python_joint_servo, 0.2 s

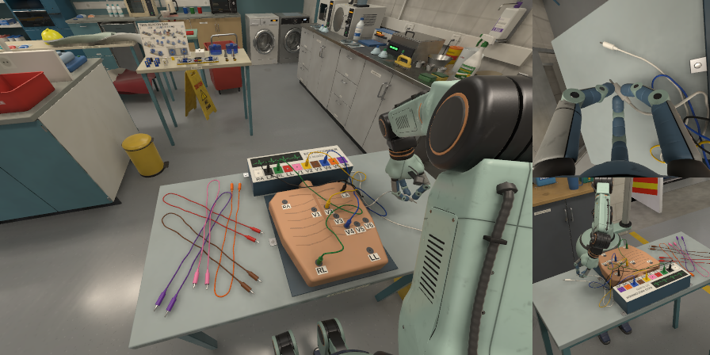R joints 30 24 91 -25 67 -60, 349 -341 90, -37 -33 -87, 64 59 -49, 11, tips 0 -20 147, 11 2 145, -10 0 145. Torso joints 186. Base. Head -13 46. Camera 56 192 587, 68 -16 -72, -22 -97 0
arm.servo_j([0.523, 0.419, 1.588, -0.432, 1.178, -1.055])
arm.gripper.move(0.011)
arm.move_thumb(0.000, -0.020, 0.147)
arm.move_index(0.011, 0.002, 0.145)
arm.move_middle(-0.010, 0.000, 0.145)
torso.move(0.186)
base.move(0.000, 0.000, 0.000)
head.move(-0.225, 0.799)

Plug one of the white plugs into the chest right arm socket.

arm.servo_j([0.535, 0.464, 1.399, -0.275, 1.289, -1.062])
arm.gripper.move(0.000)
arm.move_index(-0.005, 0.000, 0.138)
arm.move_middle(0.005, -0.001, 0.137)
head.move(-0.223, 0.799)
